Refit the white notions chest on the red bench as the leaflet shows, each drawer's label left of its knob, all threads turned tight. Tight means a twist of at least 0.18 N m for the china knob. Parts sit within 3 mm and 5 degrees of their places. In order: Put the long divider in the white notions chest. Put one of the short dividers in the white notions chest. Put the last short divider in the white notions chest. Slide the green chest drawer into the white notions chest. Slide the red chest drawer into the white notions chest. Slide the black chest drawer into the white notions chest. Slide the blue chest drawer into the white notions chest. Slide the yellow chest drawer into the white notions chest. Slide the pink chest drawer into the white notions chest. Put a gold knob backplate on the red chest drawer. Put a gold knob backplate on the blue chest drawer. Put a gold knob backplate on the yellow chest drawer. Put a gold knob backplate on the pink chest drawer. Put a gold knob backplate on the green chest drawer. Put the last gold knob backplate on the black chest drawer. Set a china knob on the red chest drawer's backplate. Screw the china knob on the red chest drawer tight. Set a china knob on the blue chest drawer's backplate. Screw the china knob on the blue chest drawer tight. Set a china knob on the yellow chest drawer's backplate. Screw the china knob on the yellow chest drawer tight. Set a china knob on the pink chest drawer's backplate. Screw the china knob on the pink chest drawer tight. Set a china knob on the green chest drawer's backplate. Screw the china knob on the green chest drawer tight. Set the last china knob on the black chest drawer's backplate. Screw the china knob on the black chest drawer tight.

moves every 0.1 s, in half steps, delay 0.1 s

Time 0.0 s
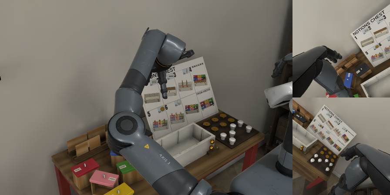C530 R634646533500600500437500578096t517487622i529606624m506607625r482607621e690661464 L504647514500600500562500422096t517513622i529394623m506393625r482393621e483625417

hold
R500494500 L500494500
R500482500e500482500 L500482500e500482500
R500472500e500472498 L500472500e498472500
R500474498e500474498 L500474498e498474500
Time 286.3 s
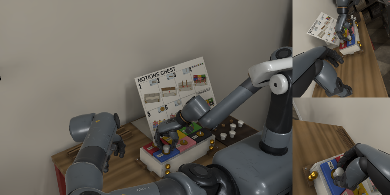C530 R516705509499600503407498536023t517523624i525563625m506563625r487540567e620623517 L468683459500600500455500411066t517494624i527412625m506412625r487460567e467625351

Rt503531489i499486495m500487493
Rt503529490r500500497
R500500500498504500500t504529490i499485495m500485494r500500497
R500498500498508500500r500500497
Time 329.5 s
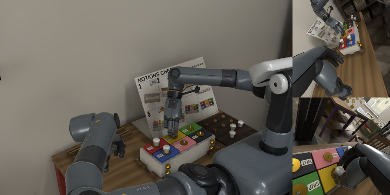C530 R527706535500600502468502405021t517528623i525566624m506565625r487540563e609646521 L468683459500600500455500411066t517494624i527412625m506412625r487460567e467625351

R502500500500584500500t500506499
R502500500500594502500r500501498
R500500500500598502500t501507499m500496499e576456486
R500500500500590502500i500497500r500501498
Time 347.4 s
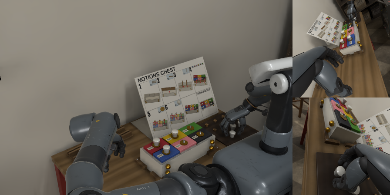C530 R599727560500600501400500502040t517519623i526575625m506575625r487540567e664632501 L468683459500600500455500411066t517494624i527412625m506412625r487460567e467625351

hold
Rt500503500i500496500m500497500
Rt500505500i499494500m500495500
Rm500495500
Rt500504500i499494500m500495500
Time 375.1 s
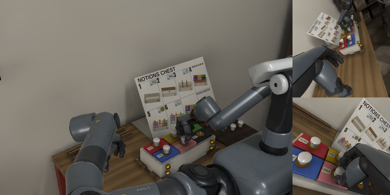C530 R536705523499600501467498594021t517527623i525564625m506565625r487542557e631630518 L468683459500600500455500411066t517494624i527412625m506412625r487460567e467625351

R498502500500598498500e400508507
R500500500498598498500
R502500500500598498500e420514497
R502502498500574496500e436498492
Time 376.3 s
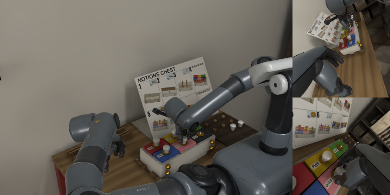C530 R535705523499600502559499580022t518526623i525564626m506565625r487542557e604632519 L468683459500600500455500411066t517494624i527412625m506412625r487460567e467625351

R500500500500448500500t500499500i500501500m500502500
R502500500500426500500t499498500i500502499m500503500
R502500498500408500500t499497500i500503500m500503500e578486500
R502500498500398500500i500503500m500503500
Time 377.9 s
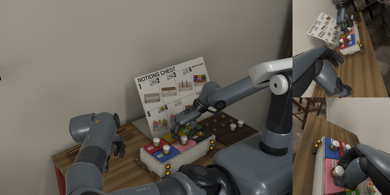C530 R536705524499600503401500485030t517524623i526570625m506570625r487540567e639621512 L468683459500600500455500411066t517494624i527412625m506412625r487460567e467625351

R500500498500432498500e483566525
R502500500500418500500
R502500500500402500500
R500500500500396500500
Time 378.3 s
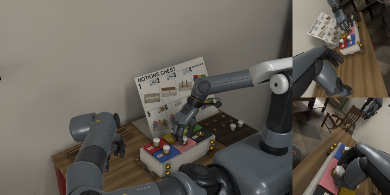C530 R536706524499600503426501433030t517524623i526570625m506570625r487540567e635633518 L468683459500600500455500411066t517494624i527412625m506412625r487460567e467625351

R498500500500402498500e415528515
R500500500500438498500
R500500500500478498500
hold
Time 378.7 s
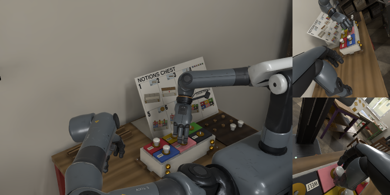C530 R536706524499600502473501404030t517524623i526570625m506570625r487540567e620640521 L468683459500600500455500411066t517494624i527412625m506412625r487460567e467625351

hold
hold
hold
Rt500505500i500495500m500495500
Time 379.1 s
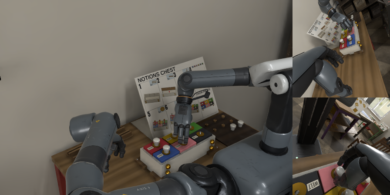C530 R536706524500600502473502404030t517524623i526570625m506570625r487540567e620640521 L468683459500600500455500411066t517494624i527412625m506412625r487460567e467625351

hold
Ri500495500m500495500
Rt500499500i500495500m500494500
Rt501502499i500498499m500498499
Rt501507498i500497499m500498498r500500498
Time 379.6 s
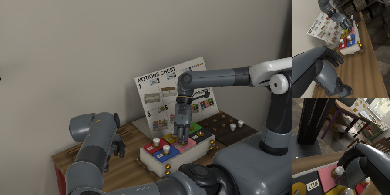C530 R536706524500600502473502404022t516526624i525565625m506564625r487540567e620640521 L468683459500600500455500411066t517494624i527412625m506412625r487460567e467625351

Rt501510498r500500497
Rm500497499
R500500500500514500500i500497499r500500497
R500500500500540500500r500500497e534484495
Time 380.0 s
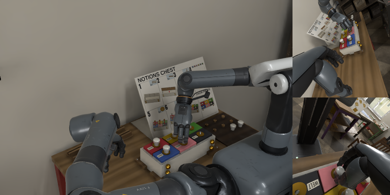C530 R536706524500600502472502404021t517528623i525565625m506565624r487540564e620640521 L468683459500600500455500411066t517494624i527412625m506412625r487460567e467625351

R502500500502566500500i500496499r500500497
R502500500502584500500
R502500500500592500500r500500497
R502500500500592502500e563462476
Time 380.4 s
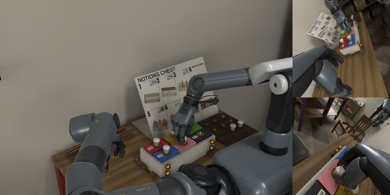C530 R536706524501600503427503431021t516528623i525565624m506565625r487540561e630636519 L468683459500600500455500411066t517494624i527412625m506412625r487460567e467625351

R500502500500588502500e545454475
R500502500500576502500r500501498
R500500500500566502500
R500500500500564500500e516482489
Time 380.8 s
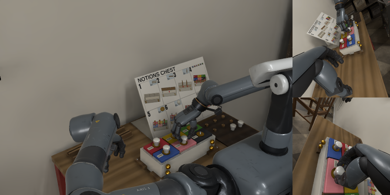C530 R536706524500600503401501486021t516528623i525565624m506565625r487541558e641628514 L468683459500600500455500411066t517494624i527412625m506412625r487460567e467625351

R500500498500564500500r500502499
R498500498500562502500
R498500498500568502500
R498502500500582500500e484522513
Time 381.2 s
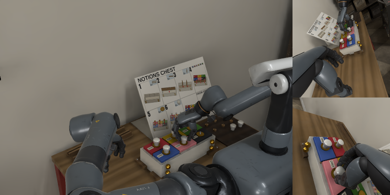C530 R536706523500600502406500533021t516528623i525565624m506565625r486543556e644627513 L468683459500600500455500411066t517494624i527412625m506412625r487460567e467625351

R498502500502592500500
R498500500502596502500e441512522
R498500502500596502500
R498500502500598500500
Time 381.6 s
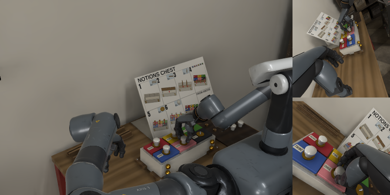C530 R536706523499600502447498585021t516528623i525565624m506565625r486543556e637631517 L468683459500600500455500411066t517494624i527412625m506412625r487460567e467625351

R500500502500598498500e401504515
R500500502500598498500
R500500500500598498500
R500500500500596498500e416508497
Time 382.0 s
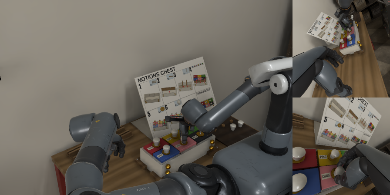C530 R535705523499600502518499598021t516528623i525565625m506565625r486543556e618633520 L468683459500600500455500411066t517494624i527412625m506412625r487460567e467625351

R500500500500582498500e428486490
R500500498500544498500
R500500498500514498500
hold
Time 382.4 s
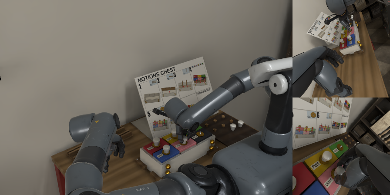C530 R535705523499600502561499579021t516528623i525565625m506565625r486543556e604632519 L468683459500600500455500411066t517494624i527412625m506412625r487460567e467625351

hold
R500500500500492500500t502504499i500498499m500498499
R500500500500482500500t500501500i500499500m500499500
R500500500500460500500t500499500i500501500m500501500e526488501
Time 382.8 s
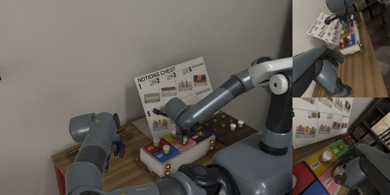C530 R535705523500600502558498582021t517528623i525566624m506565625r486543556e604632519 L468683459500600500455500411066t517494624i527412625m506412625r487460567e467625351

R500500500500436500500t499498500i500501500m500502500
R502500500500416500500t499498500i500502500m500503500
R502500500500402500500t499498500i500502500m500503500e588488499
R502500498500396500500i500502500
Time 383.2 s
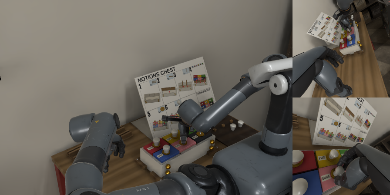C530 R535706523500600502508498600026t516525623i525568625m506567625r486543556e614630520 L468683459500600500455500411066t517494624i527412625m506412625r487460567e467625351

R500498498500396500500t500499500m500502500r500499502
R502500498498396500500r500499505e597496479
R502500500498396500500t501500500r500498506
R500498502500402502500r500498506
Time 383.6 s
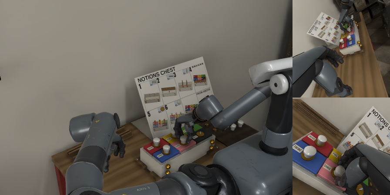C530 R536706523501600502435499576029t516524623i526569625m506569625r487542560e634629517 L468683459500600500455500411066t517494624i527412625m506412625r487460567e467625351

R502498502500408500500r500499504e533472479
R502498502498420500500r500500503
R498498502498436502500
R500500504500444500500
